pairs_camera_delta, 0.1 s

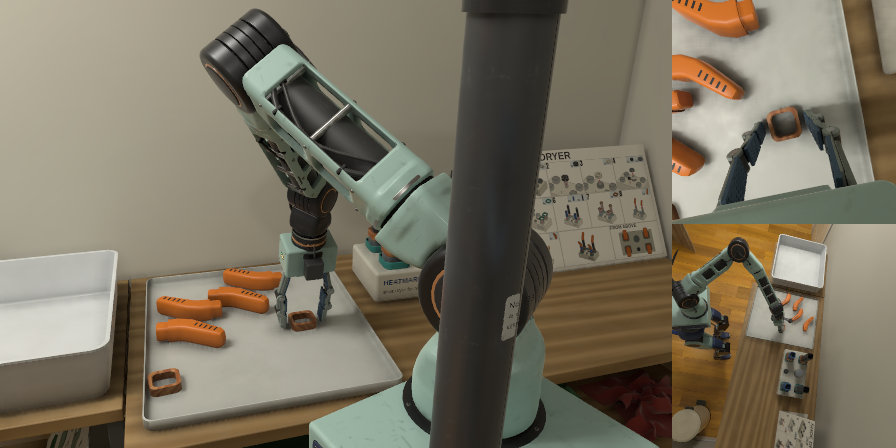R -66 176 1160, -9 82 57, 95 -10 31, 69. Base. Camera 608, 1 -94 -35

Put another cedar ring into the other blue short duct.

position x=+0 y=+0 z=+0 grip=-40 | base forward=+0 left=+0 turn_left=+0.0
